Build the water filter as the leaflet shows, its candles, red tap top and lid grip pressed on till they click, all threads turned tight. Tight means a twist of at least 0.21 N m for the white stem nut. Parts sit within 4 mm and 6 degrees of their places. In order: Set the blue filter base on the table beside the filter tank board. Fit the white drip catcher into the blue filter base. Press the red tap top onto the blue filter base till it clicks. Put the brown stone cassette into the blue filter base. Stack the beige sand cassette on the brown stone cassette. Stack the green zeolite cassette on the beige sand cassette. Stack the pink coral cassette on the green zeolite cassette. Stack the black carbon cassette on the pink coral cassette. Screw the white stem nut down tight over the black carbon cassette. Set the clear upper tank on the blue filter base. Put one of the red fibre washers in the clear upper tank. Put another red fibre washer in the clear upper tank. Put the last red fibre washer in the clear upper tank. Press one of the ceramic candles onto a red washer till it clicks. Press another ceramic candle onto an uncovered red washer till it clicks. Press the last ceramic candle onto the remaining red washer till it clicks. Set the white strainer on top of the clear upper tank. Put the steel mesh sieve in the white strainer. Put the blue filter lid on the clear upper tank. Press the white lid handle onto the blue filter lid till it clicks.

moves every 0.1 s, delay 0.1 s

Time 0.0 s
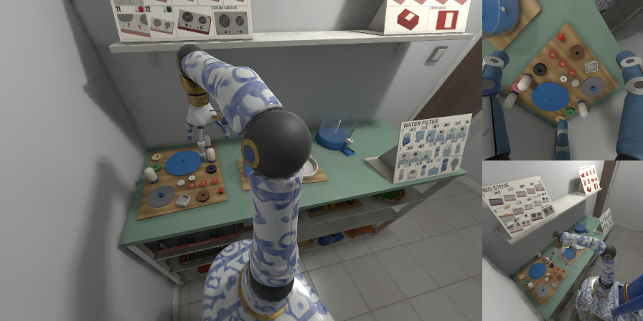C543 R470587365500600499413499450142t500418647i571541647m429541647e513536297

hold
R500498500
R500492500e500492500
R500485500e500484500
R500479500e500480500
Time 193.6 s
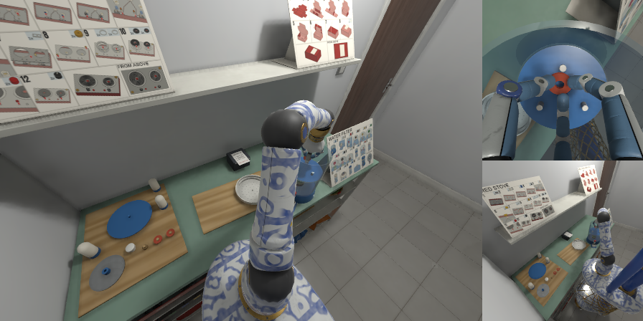C543 R585636399515596524550514414020t500480646i514508645m484510645e525550326

Rt500501499i498500499m501499499
hold
hold
R501500500
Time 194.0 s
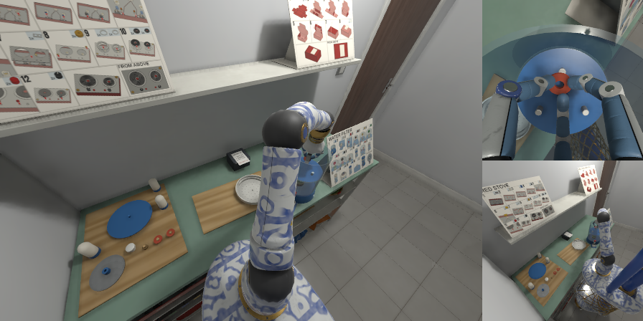C543 R585636399515596525550515415021t500480645i514508645m484510645e525550326

R505502504
R508505508
R506507507
R503508502
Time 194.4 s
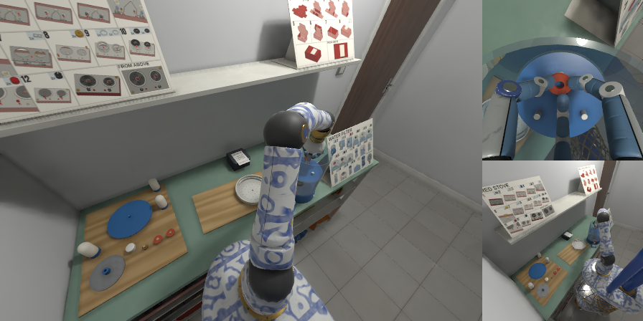C543 R587638401515596525550514415021t500480645i514508645m484510645e526552328

R501507500
R500507500
R499507500
R499507499
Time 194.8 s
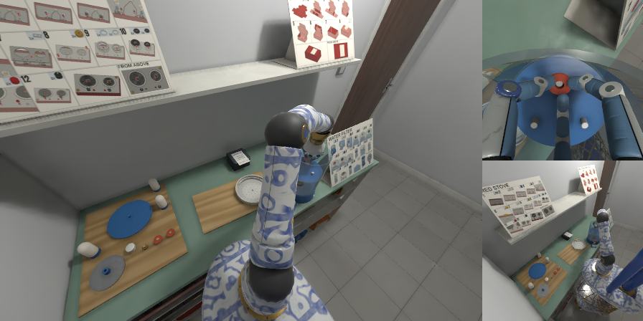C543 R588641402515596525550515415021t500480645i514508645m484510645e527553329

R500504500
hold
R500500500m501499500
hold
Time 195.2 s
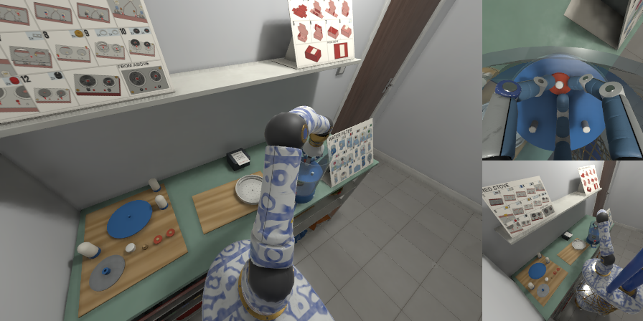C543 R588642402515596525550515415021t500480645i514509645m484510644e527553330

Ri499499500
Rt500499500i502501500m499500500
Rt500495501i506503501m495503501
Rt500492502i510505502m492504502
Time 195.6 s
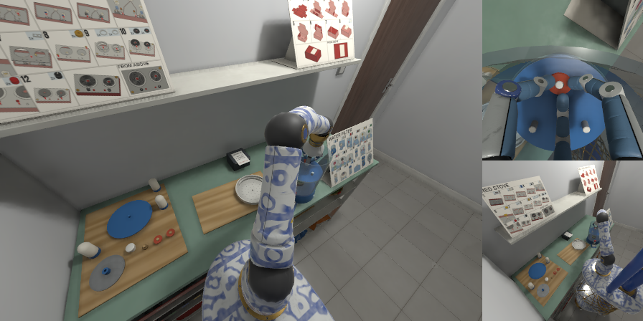C543 R588642402515596525550515415021t500480645i515509645m484510645e527553330

Ri509505502
hold
Rt500499500
Rm499501500
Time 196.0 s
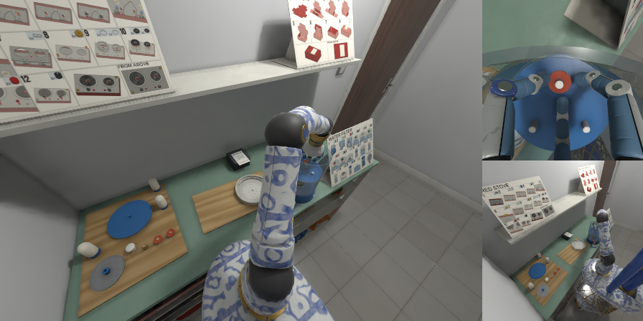C543 R588642402515596525550515415039t500472647i524514647m476513647e527553330

hold
hold
R496488496t500499500i501501500m499501500
R491474492
R487463491499499499500
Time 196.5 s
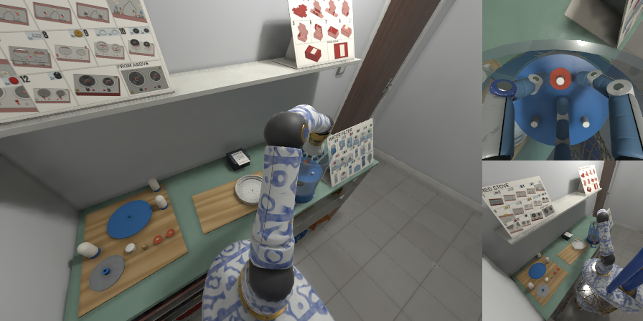C543 R586639400515596525550515415040t500472647i525514647m476514647e526552328

R484457491498496499500t500499500
R477458489498493499500
R469461486497490499500
R465464483496488498500
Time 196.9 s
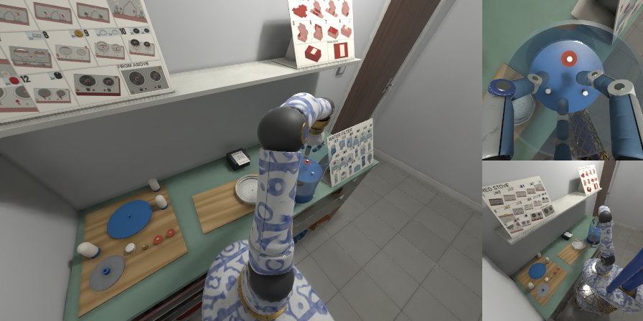C543 R576619395514596525559512420042t500471647i525515647m475515647e520542315

R462469483495487498500
R458484482495486498500
R455499480495485498500
R453510479495485498500
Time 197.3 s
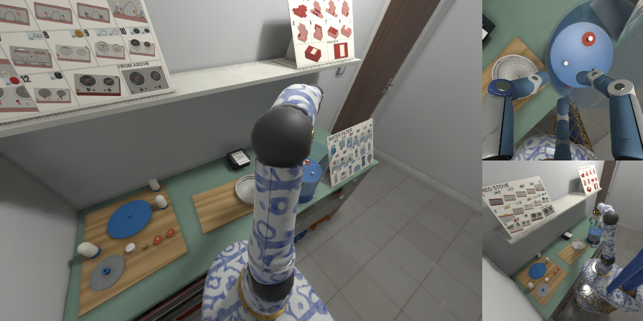C543 R557611387513597522575505434042t500471647i525515647m475515647e517536299

R454516479495485499500
R455518480495485499500
R455518480496485499500
R455518480496484499500
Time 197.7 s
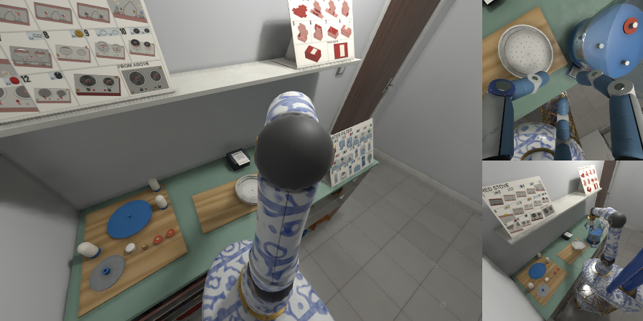C543 R537619377512598519588499453042t500471647i525515647m475515647e517534288

R454518480496484499500
R454518480496485499500
R455519479496485499500
R455518479496485499500
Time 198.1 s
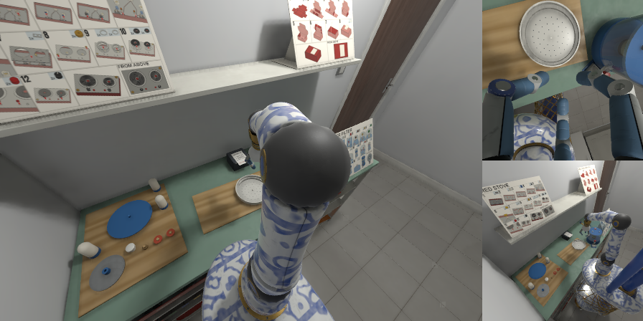C543 R516627368510598516597494476042t500471647i525515647m475515647e518533283

R455518480496485500500
R455518480496485500500
R455518480496484500500
R455518480496484500500
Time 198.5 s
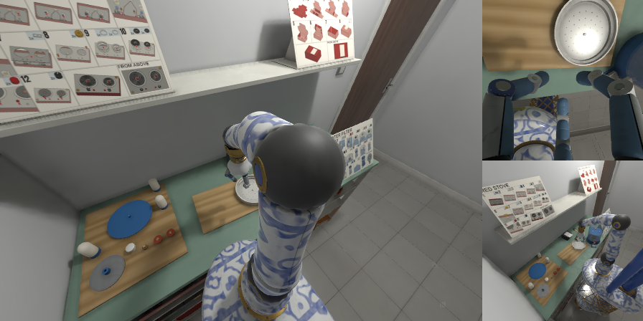C543 R496635359508599513600492500042t500471647i525515647m475515647e515533284

R455518480497485500500
R455518480497485500500
R455518480497485501500
R455518480497484501500
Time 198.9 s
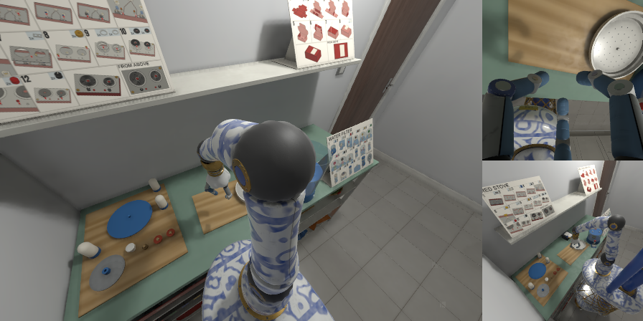C543 R479642351507599511597491520042t500471647i525515647m475515647e510534286

R454518480497484501500
R454518480497485501500
R455518480497485501500
R454518481497484501500
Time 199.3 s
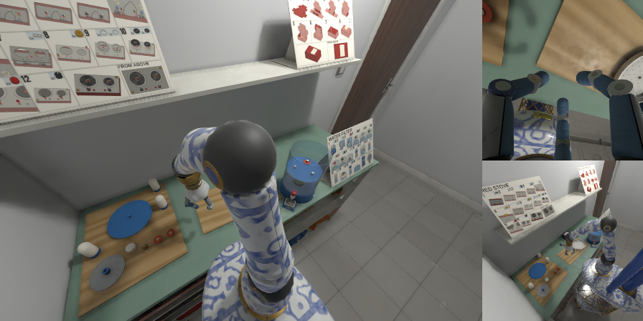C543 R456652341505600507589492546042t500471647i525515647m475515647e497537292

R454518480497484501500
R455518480497485501500
R455518481498485502500
R454518481498484502500
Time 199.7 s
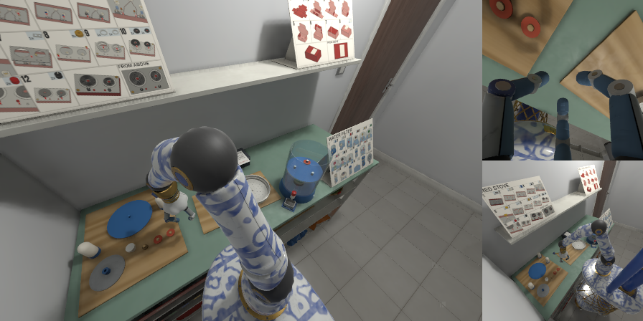C543 R436660331503600504575495566042t500471647i525515647m475515647e484542296

R454518480497484502500
R455518481498485502500
R456517482498485502500
R465513486498488502500
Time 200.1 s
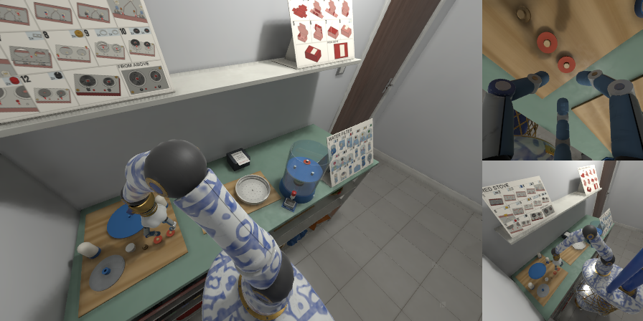C543 R416668322502600501557498582042t500471647i525515647m475515647e471551298

R476509490499492502500
R488505495500496501500
R496502499
hold
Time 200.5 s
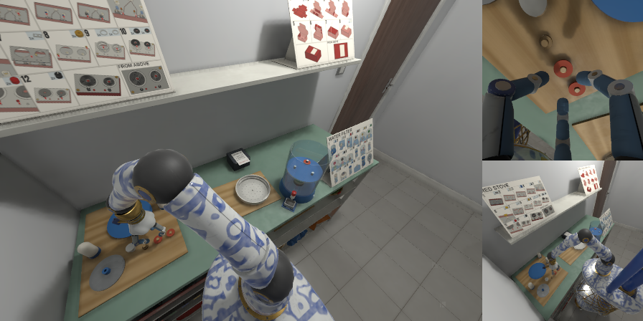C543 R409671319501600500550499586042t500471647i525515647m475515647e467554299

hold
R500509501
R499519501
R499523501
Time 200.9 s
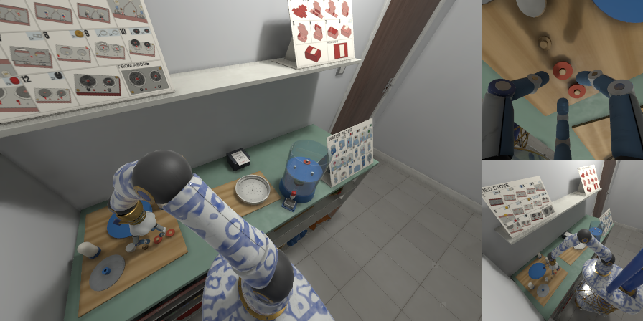C543 R409674320500600500551500586042t500471647i525515647m475515647e466555299

R500522500
R500518500
R500512500
R500506500
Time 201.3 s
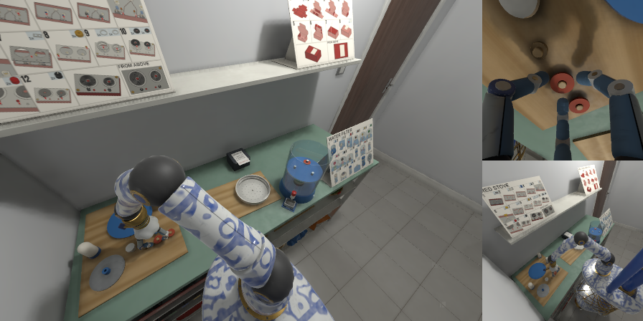C543 R409683320501600500551500586042t500471647i525515647m475515647e462560301

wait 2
Rt500503500i497498500m502498500
Rt500509500i493495500m507496500
Rt500512500i489494500m510494500
Rt500511500i490494500m510494500
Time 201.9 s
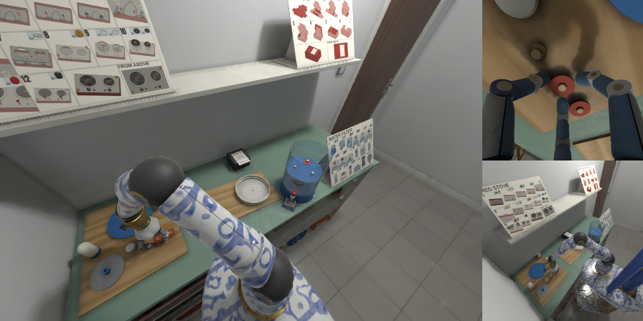C543 R409684320500600500551500586033t500476647i522512647m478513647e461561301

Rt500502498i496498498m504498498
Rt500504496i493496495m507496495
hold
Rt500504498i495497497m505497497
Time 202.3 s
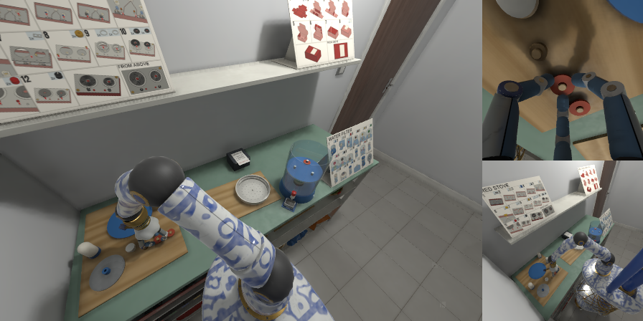C543 R409683320500600500551500586025t500479646i518510646m482511646e461561301

Rt500503499i496497498m504497498
Rt500503500i495497498m505497498
hold
R500500500
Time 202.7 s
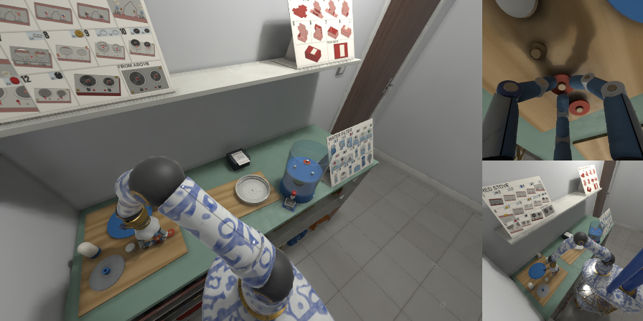C543 R409683320500600500551500586021t500483644i516509645m483510645e461561301

R500495500
R500487500
R502476500
R507469502
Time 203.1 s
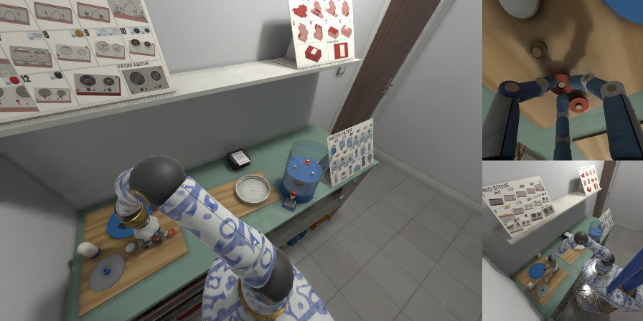C543 R409680320500600500551500586021t500482645i516509645m483510645e462559300

R522470510500500501500
R538475517500500502500e537475505
R546477520500500502500
R547479520499500502500
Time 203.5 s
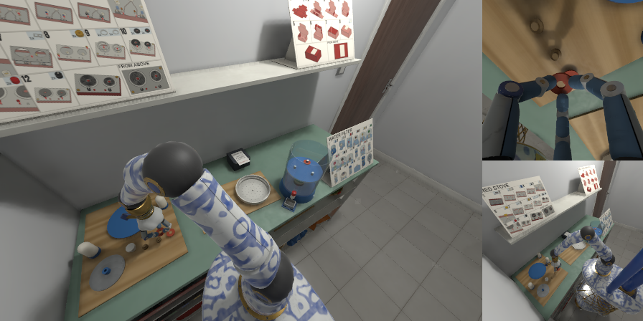C543 R418668324498600501551500586021t500482645i516509645m483509645e474549300

R547480521499500502500
R547479521500500501500
R547479521500500501500
R546480520500500501500
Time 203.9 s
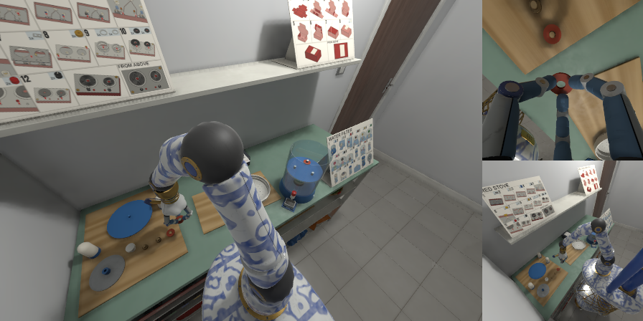C543 R441657334493600500550503586021t500482645i516509645m483509645e496539297

R546480521500500501500
R547479521500501502500
R547479520
R547479521499500501500
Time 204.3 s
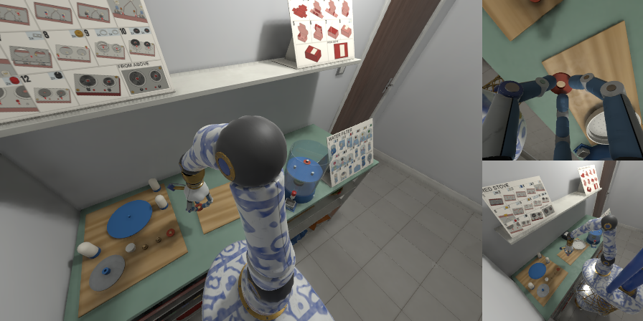C543 R462648343489599501551505586021t500482645i516509645m483509645e508535291

R546480521499500502500
R547480522500500502500
R547479521500500501500
R546479521500500501500
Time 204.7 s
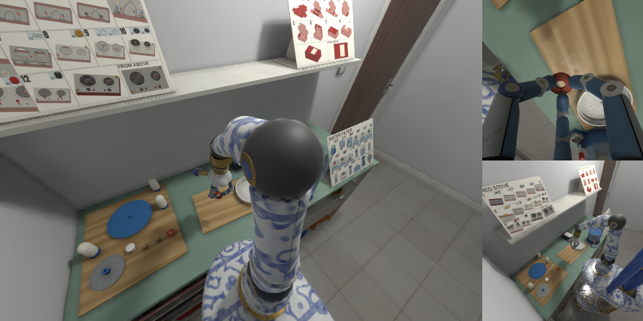C543 R482639352486599500550507586021t500482645i516509645m484510645e515533286

R546479521500500501500
R546480521500501501500
R547480521500501501500
R547480521500500501500
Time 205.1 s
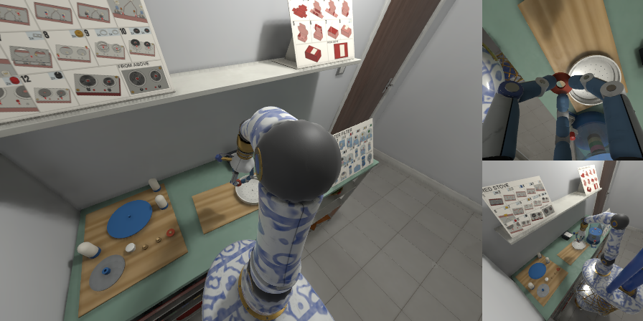C543 R500630360483599501551508586021t500482645i516509645m484510645e517533286

R546480521500500502500
R546480521500500502500
R546480521500500501500
R546480520500500501500
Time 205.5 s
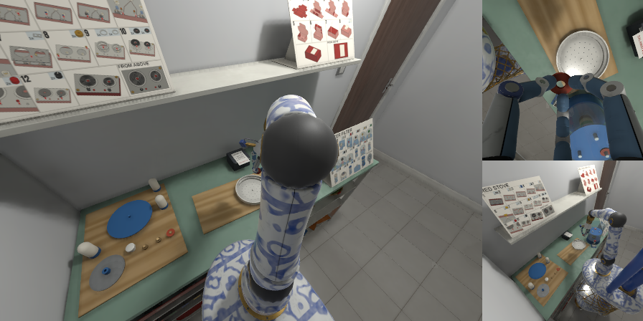C543 R521621369479598501550510586021t500482646i516509645m484510645e519534293

R546480520500500502500
R546480521500501502500
R546481521500501502500
R546483521500500502500
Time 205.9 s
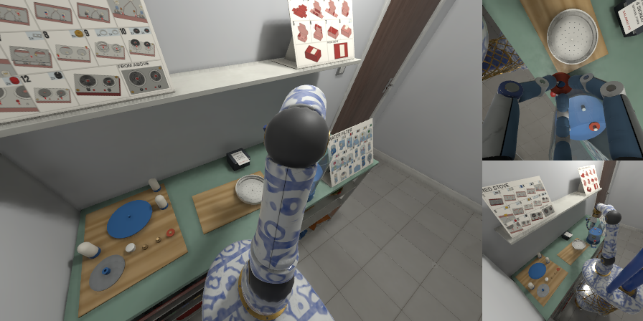C543 R541612378476597500550512586021t500482646i515509645m484510645e523538305

R547492522500500502500
R546504522500500502500
R538523518
R528540513501500501500
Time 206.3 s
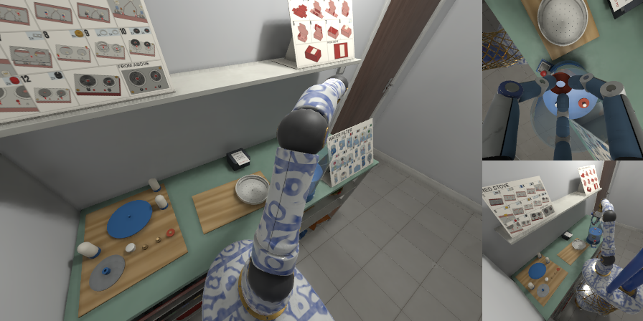C543 R562608388472596500549514586021t500482646i515509645m484510645e533547321

R517548508
R512550506
R508543505500501500500
R505530503
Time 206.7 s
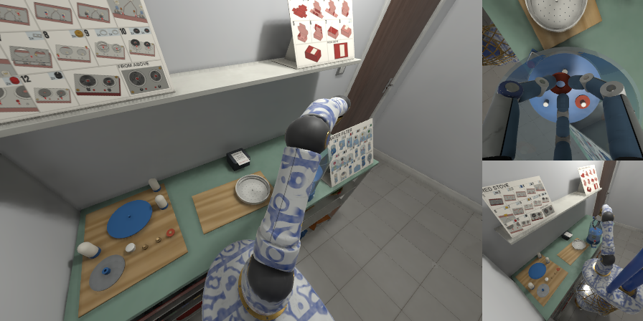C543 R572628392471596500549515586021t500481646i515509645m484510645e539555329

R502515501
hold
R499500500
hold
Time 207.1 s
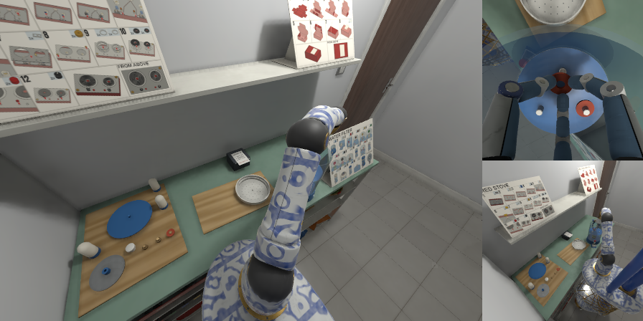C543 R573636392471596500550515585021t500481646i515509645m484510645e541557331

R499500500
R493502501
R488505503
R491506502
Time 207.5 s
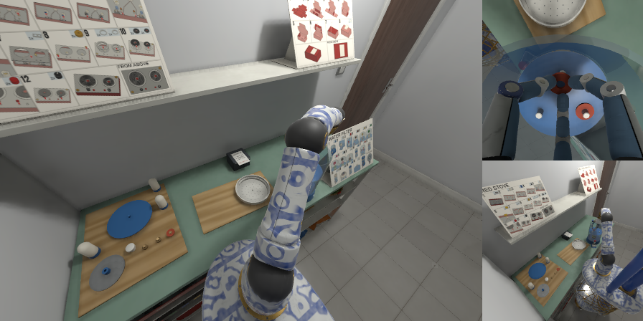C543 R570637393471596501550515585021t500481646i515509645m484510645e539557331

R497507500
R500507500
R500507500
R500507500
